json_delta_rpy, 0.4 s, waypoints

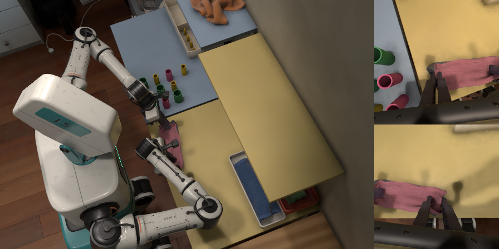R 313 38 27, 29 7 -95, -17 -98 -13, 28. L 345 214 23, 25 -17 -95, -17 -98 13, 6. Base. Camera 267 -600 1515, 9 46 -88, 93 -35 -9

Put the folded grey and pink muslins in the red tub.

{"right": {"position": {"x": 0.9, "y": -2.9, "z": 3.4}, "rotation": {"roll": -0.7, "pitch": 0.3, "yaw": 0.0}, "grip": 0.34}, "left": {"position": {"x": -1.2, "y": -0.7, "z": -2.5}, "rotation": {"roll": 0.0, "pitch": 0.4, "yaw": -0.1}, "grip": 0.00}, "base": {"forward": 0.2, "left": 0.0, "turn_left": 0.0}}
